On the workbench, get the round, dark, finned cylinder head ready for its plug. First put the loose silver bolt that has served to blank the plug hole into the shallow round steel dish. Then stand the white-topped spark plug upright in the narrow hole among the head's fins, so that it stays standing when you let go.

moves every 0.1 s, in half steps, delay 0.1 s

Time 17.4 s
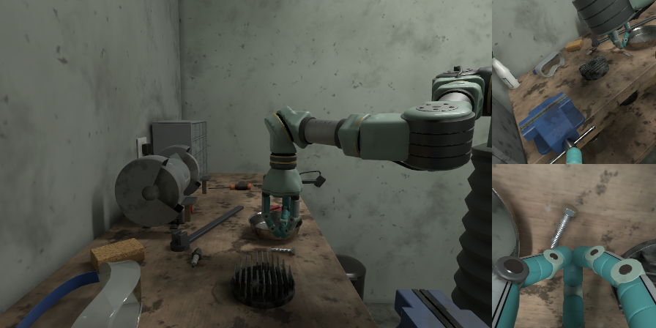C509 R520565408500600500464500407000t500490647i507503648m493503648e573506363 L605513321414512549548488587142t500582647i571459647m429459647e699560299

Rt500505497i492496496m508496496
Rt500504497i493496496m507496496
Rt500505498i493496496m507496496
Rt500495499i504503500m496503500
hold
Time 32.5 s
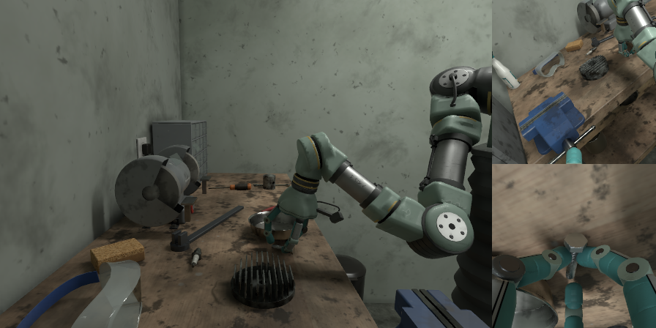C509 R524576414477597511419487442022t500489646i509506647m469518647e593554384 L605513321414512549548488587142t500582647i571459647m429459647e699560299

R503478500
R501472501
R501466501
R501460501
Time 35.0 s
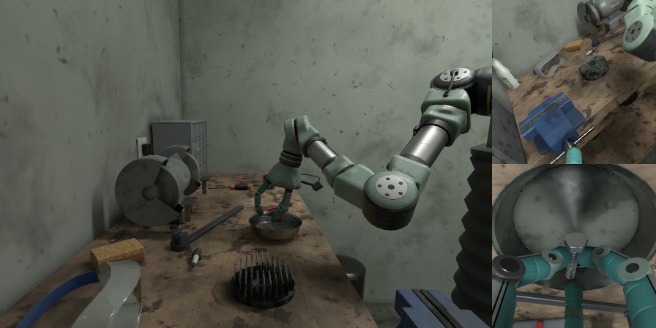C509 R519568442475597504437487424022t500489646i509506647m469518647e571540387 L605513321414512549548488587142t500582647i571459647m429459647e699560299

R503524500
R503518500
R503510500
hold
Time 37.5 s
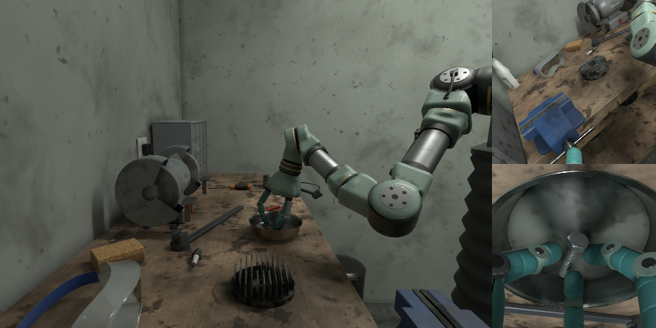C509 R519572442474597505437487423029t500476647i519511646m482510645e574544389 L605513321414512549548488587142t500582647i571459647m429459647e699560299

R497440497501498499500t500501499i501501500
R485432486506490497500i497499499
R472430474512482495500t500503499i497499499
R458438460519472491500
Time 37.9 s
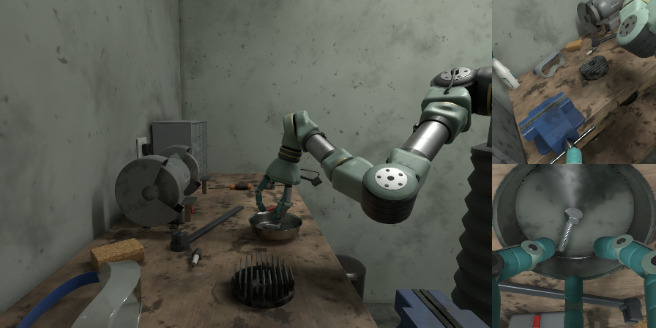C509 R518563440475597506439489421037t500473647i524514647m478513646e569536385 L605513321414512549548488587142t500582647i571459647m429459647e699560299

R450448453522468488500i499499500
R446458449523464490500
R445464448523464490500
R445466448523464490500
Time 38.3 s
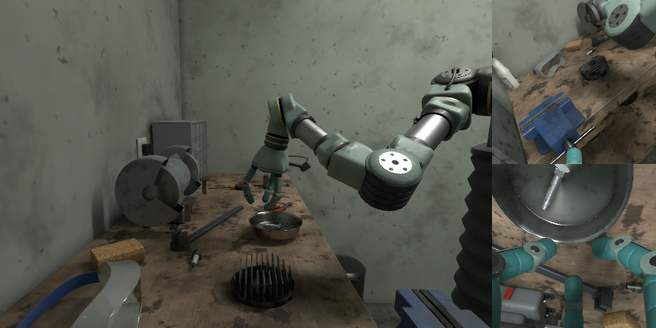C509 R510555434479597513453501412036t500474647i523513647m478513646e566528381 L605513321414512549548488587142t500582647i571459647m429459647e699560299

R445468445523464490500
R443470446523464490500
R442474445523464490500
R441476443522464488500
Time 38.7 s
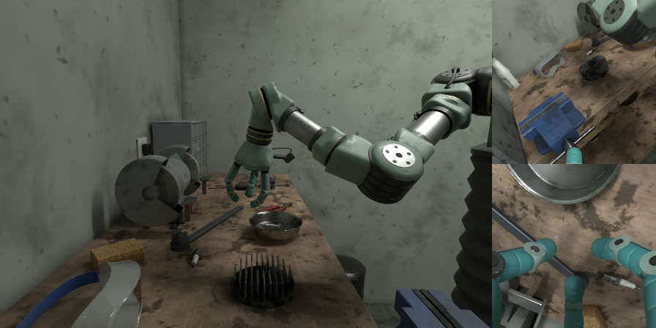C509 R499549423482596523477519405036t500474647i523513647m478513646e565524379 L605513321414512549548488587142t500582647i571459647m429459647e699560299

R439482442522464488500
R437486441523464490500
R434490438523464490500
R434490436523464490500
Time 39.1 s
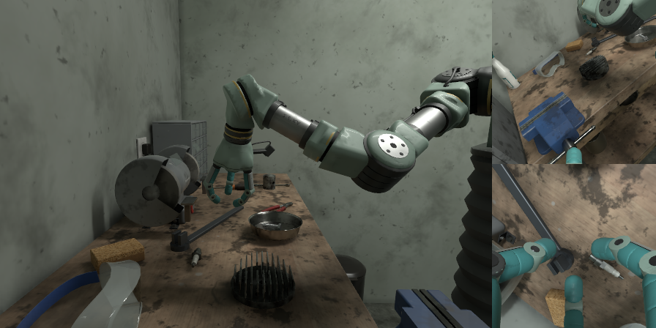C509 R489546414484593532497532405036t500474647i523513647m478513646e561519381 L605513321414512549548488587142t500582647i571459647m429459647e699560299

R437492439522466491500
R443492446519468491500
R456494457515474492500
R474494475
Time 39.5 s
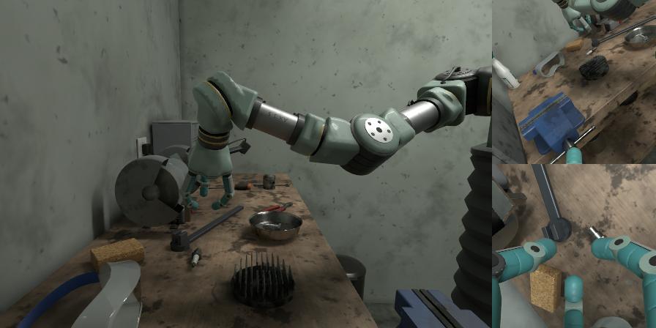C509 R477545404482589541518544412036t500474647i523513647m478513646e555512385 L605513321414512549548488587142t500582647i571459647m429459647e699560299

R491496490503492500500
hold
hold
hold
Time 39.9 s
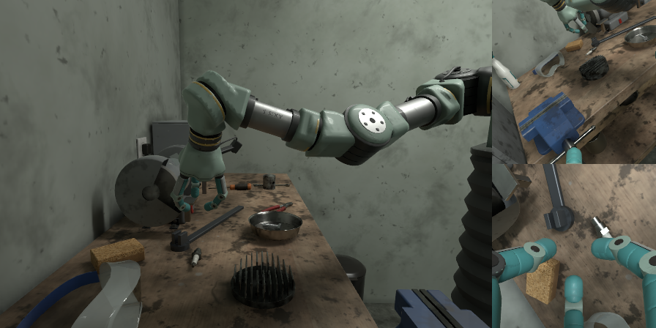C509 R473545400481588543525547415036t500474647i523513647m478513646e553508386 L605513321414512549548488587142t500582647i571459647m429459647e699560299

hold
hold
hold
R507496502
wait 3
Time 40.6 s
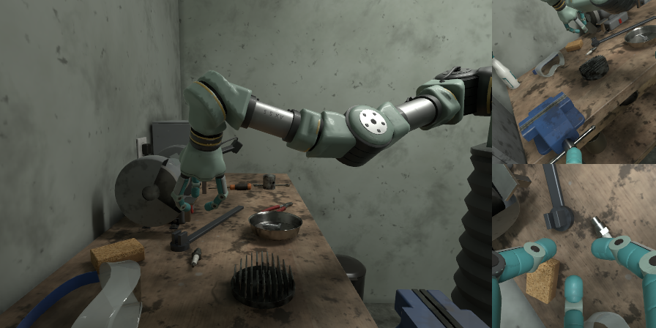C509 R473545400481588543525547415036t500474647i523513647m478513646e553508386 L605513321414512549548488587142t500582647i571459647m429459647e699560299

hold
R504502502 L501502501
R504514502e496510504 L501514501e497516500
R504532502e496528504 L501532501e497534500
R504550502e494546505 L504552502e501550501
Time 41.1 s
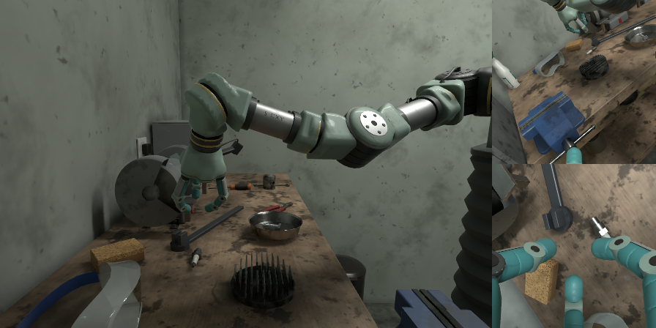C509 R473546400481588543525547415036t500474647i523513647m478513646e553509386 L605513321414512549548488587142t500582647i571459647m429459647e700560299

R503560500e495552507 L503560500e503556503
R503552500e496548504 L503554500e500554500
R504550502e496546504 L501550501e496552498
R504546502e497546503 L501546501e494550497
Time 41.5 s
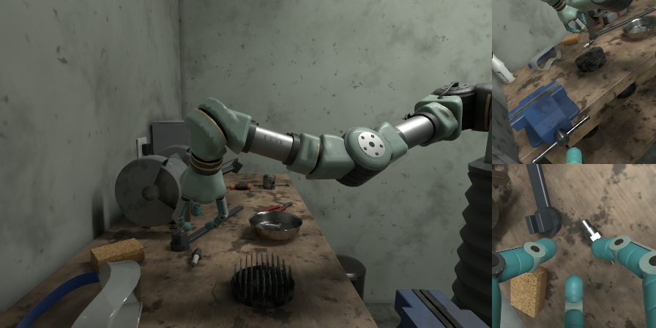C509 R473557400481588543525547415036t500474647i523513647m478513646e553518386 L605525321414512549548488587142t500582647i571459647m429459647e701570300

R504544502e496544504 L501546501e494548497
R504534502e494538503 L501536501e490544492
R504520502e494524503 Le489530491
L504506502
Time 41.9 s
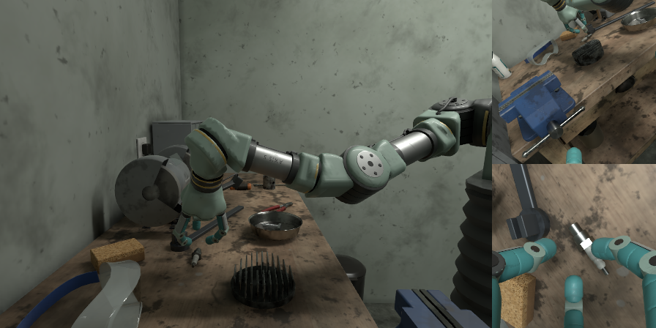C509 R473565400481588543525547415036t500474647i523513647m478513646e553527386 L605533321414512549548488587142t500582647i571459647m429459647e700578300

hold
L504498502
hold
hold
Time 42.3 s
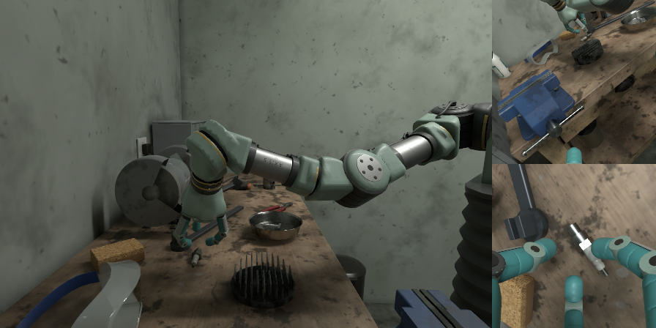C509 R474565400481588543525547415036t500474647i523513647m478513646e553528386 L605533321414512549548488587142t500582647i571459647m429459647e699580299

Rt500490500i494497500m507496500
Ri492496500
R503496503t500492500
hold
hold
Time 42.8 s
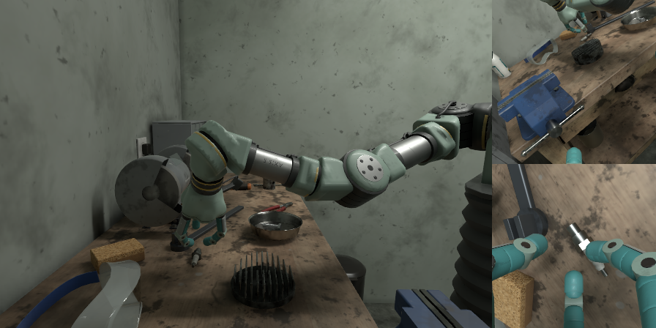C509 R473565400481588543525547415033t500465647i517510647m483509647e553528386 L605533321414512549548488587142t500582647i571459647m429459647e699580299

L501498501
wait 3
R499512499494510500500
R493526495489520499500
R493536495489522499500
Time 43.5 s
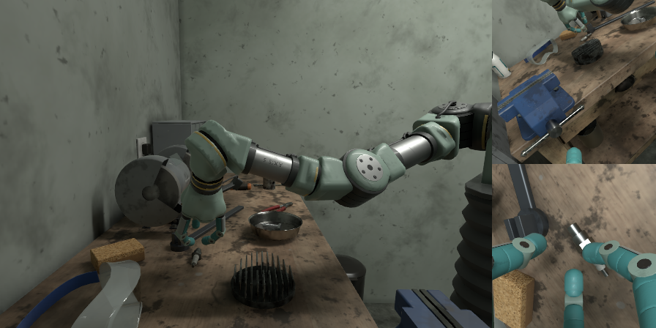C509 R473566400481588543524546415031t500464647i515509647m485509646e553528387 L605533321414512549548488587142t500582647i571459647m429459647e699580299

R496538498492516500500
R501534499494508500500
R503528500
R504520502
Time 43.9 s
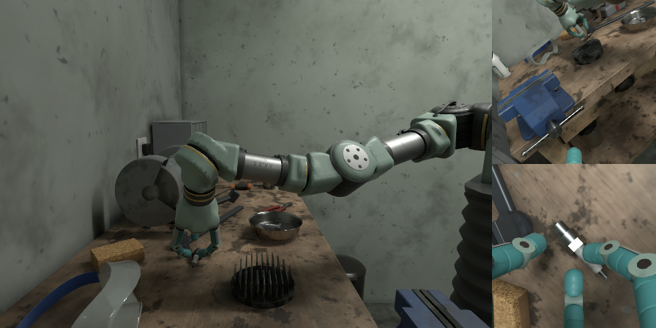C509 R472573399486591539515541410031t500464647i515509647m485509646e549524392 L605533321414512549548488587142t500582647i571459647m429459647e699580299

R504514502
hold
hold
hold
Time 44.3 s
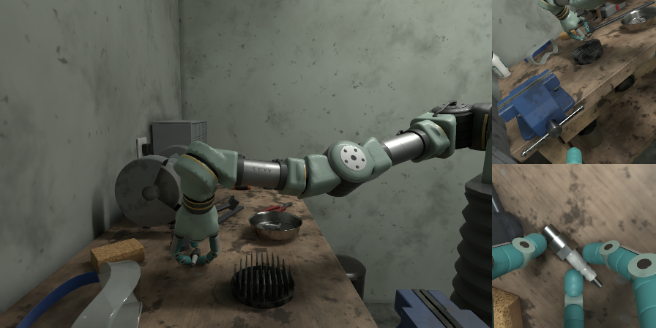C509 R471576399486591539515541410031t500464647i515509647m485509646e548525393 L605533321414512549548488587142t500582647i571459647m429459647e699580299

hold
hold
R507496502
R508496503
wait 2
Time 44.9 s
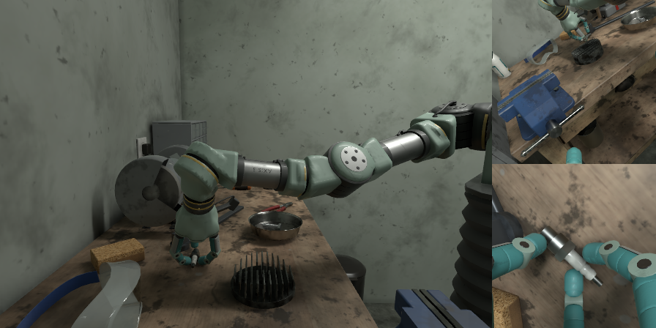C509 R472576399486591539515541410031t500464647i515509647m485509646e549525393 L605533321414512549548488587142t500582647i571459647m429459647e699580299

hold
R504496504
R502496509500502500500
hold
hold
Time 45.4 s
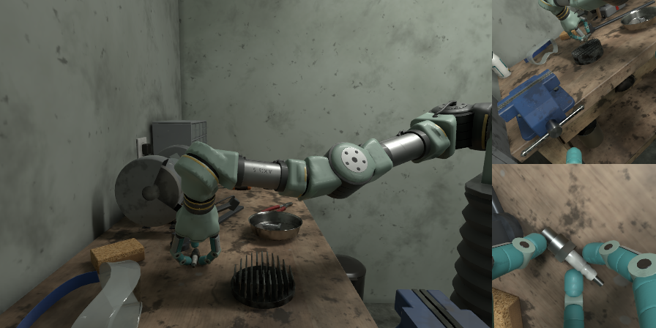C509 R472576399486591539515541410031t500464647i515509647m485509646e549526393 L605533321414512549548488587142t500582647i571459647m429459647e699580299

hold
Ri498499500m502499500
hold
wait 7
Ri498499500m502499500
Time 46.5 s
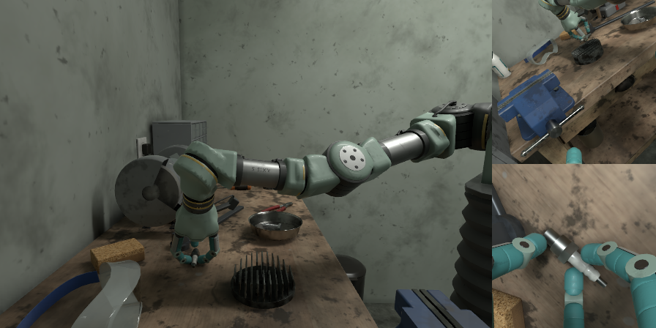C509 R471576400487591539514541410028t500464647i513508647m486508647e548525393 L605533321414512549548488587142t500582647i571459647m429459647e699580299

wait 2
Ri497498499m504499500
Ri496498499m505498499
Ri495498498m506498499
Rm506498498
Ri494499497m506499497
Ri493499497m506500497
hold
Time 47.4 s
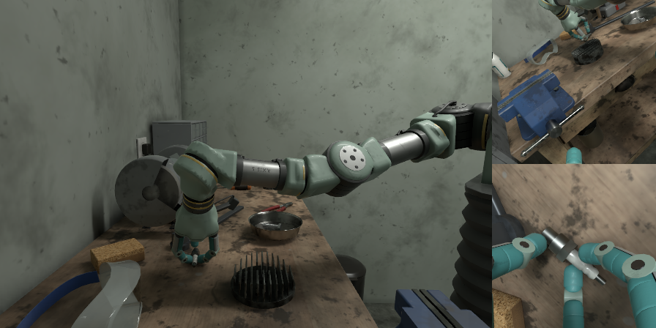C509 R471576400487591539514541410026t500465647i513506647m488506647e548525393 L605533321414512549548488587142t500582647i571459647m429459647e699580299

hold
R506494503494500500500
R507490505486500499500
R508484503473500497500
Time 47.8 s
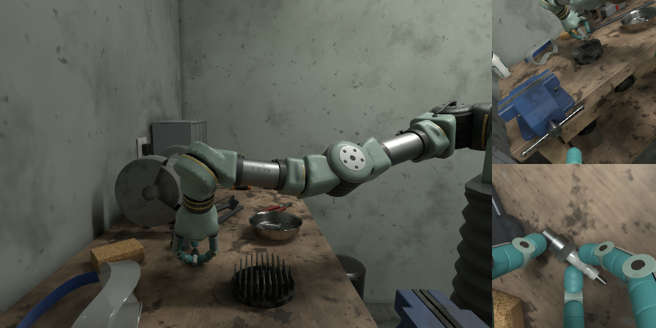C509 R471576400487591538514540410026t500465647i512506647m488506647e548525393 L605533321414512549548488587142t500582647i571459647m429459647e699580299

R511478503462500497500
R511472503445500496500
R515466505431500492500
R518460505417500491500
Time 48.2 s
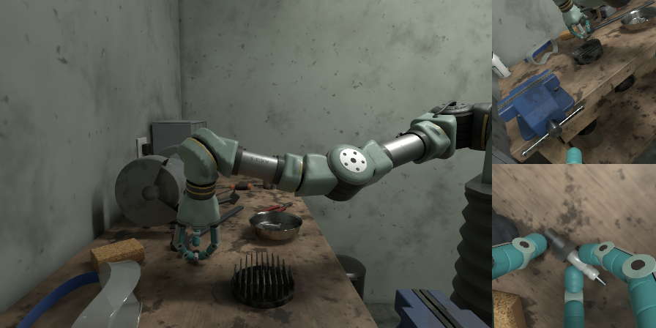C509 R472574399488598519515520403026t500465647i512506647m488507647e549527393 L605533321414512549548488587142t500582647i571459647m429459647e699580299

R520452504414500491500
R520444495438500494500
R521436487468498497500
R533434471
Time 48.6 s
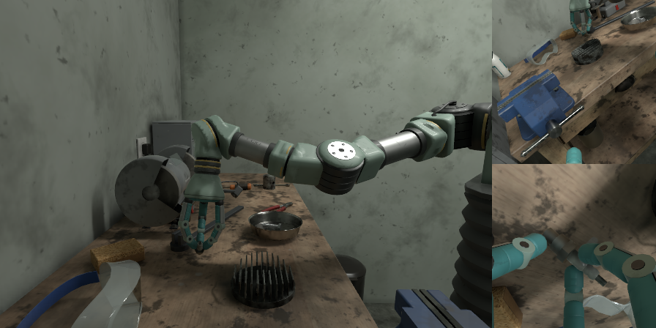C509 R475567399492596472514473405026t500464647i512506647m488507647e546524397 L605533321414512549548488587142t500582647i571459647m429459647e699580299

R549438459e528462432
R566456451499500499500e540462413
R576476447e553464404
R579492450499500499500e559476410
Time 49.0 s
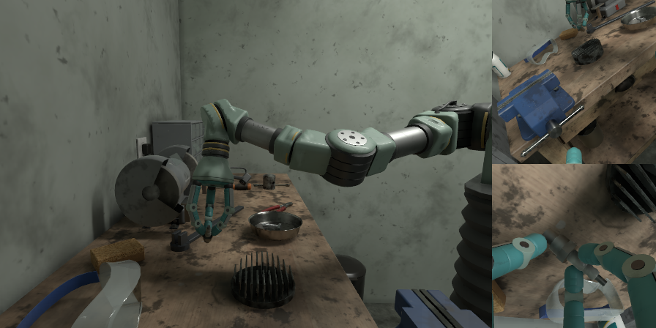C509 R482557392493594467515469406026t500464647i512506647m488507647e550518387 L604533321414512549548488587142t500582647i571459647m429459647e699580299

R576496453
R569498457499500499500
R564498461
R557498465
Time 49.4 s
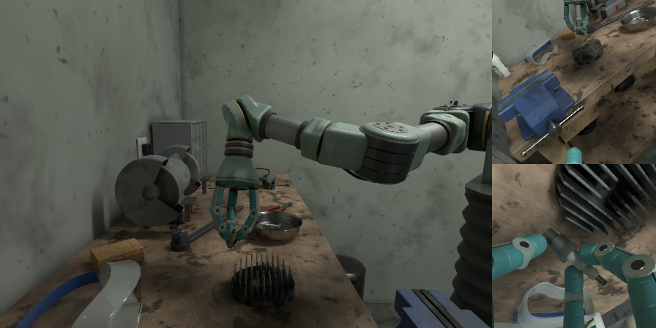C509 R494556383493594466515468407026t500464647i512506647m488507647e560514372 L605533321414512549548488587142t500582647i571459647m429459647e699580299

R551498467499500499500
R544498471
R540498475
R534498481
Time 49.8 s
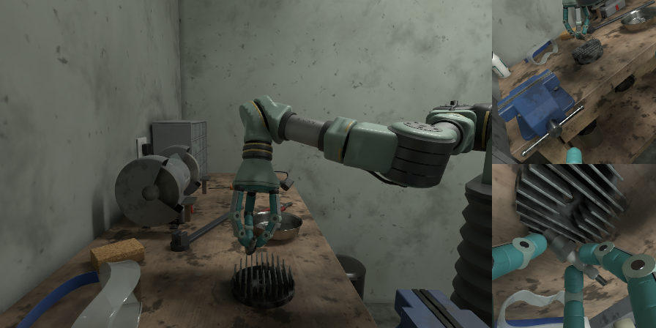C509 R503556377493594465514467407026t500464647i512506647m488507647e568513364 L605533321414512549548488587142t500582647i571459647m429459647e699580299

R529498485
R520500490
R513504494
hold
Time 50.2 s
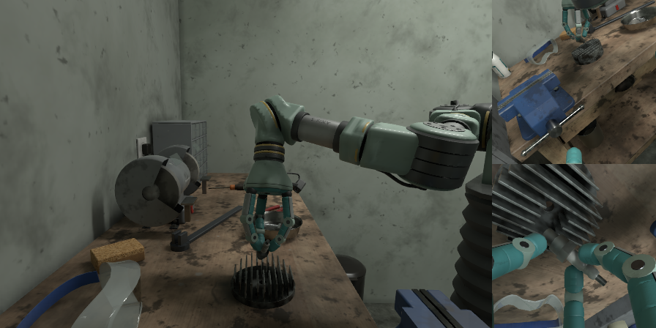C509 R508556374493594465514467407026t500464647i512506647m488507647e572513360 L605533321414512549548488587142t500582647i571459647m429459647e699580299

hold
hold
hold
R503496503499500501500
R503498503
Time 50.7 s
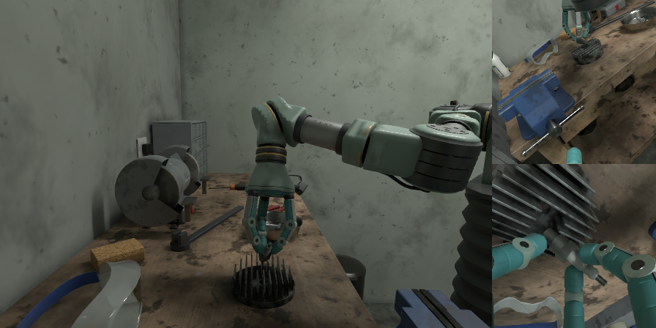C509 R509557373494594465514467407026t500464647i512506647m488507647e573514360 L605533321414512549548488587142t500582647i571459647m429459647e699580299

R505504506
R507510507
R505518509
R504522507
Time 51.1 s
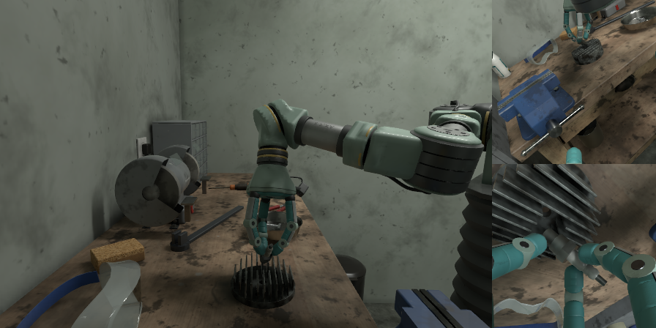C509 R510559374493593465515466407026t500464647i512506647m488507647e573515360 L605533321414512549548488587142t500582647i571459647m429459647e699580299

R500516508501500499500
R497508511504500499500
R495500512513500496500
R496502514521500497500
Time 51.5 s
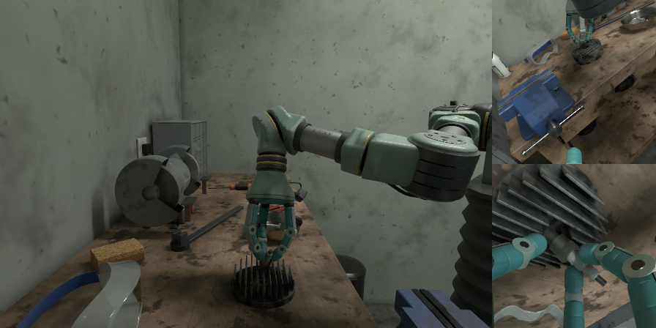C509 R509562375494594466514467407026t500464647i512506647m488507647e573517360 L605533321414512549548488587142t500582647i571459647m429459647e699580299

R497502511533500495500
R498506510540500494500
R495506507543500494500
R498510507537500493500
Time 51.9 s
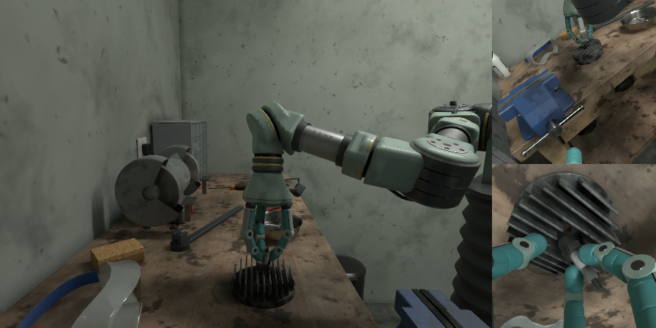C509 R509563377497599485514486402025t500464647i512506647m488507647e573520361 L605533321414512549548488587142t500582647i571459647m429459647e699580299

R498512507524500497500
R501512507
R501510504i502503502m501501500
Ri503505502m502502499
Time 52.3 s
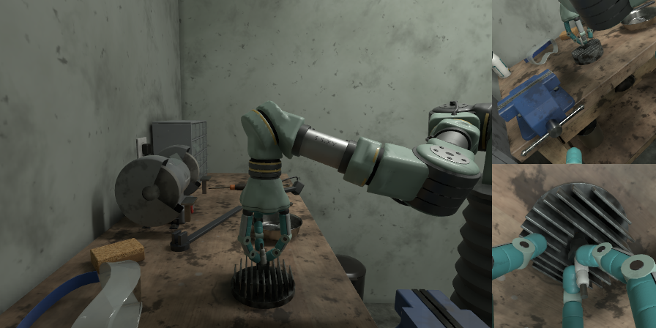C509 R508564379499600499513500401025t500464647i510505645m487506647e574523361 L605533321414512549548488587142t500582647i571459647m429459647e699580299

Ri504507503m504504499
Ri504508503m505504498
Ri501503501m503501499
Ri498498499m500498500
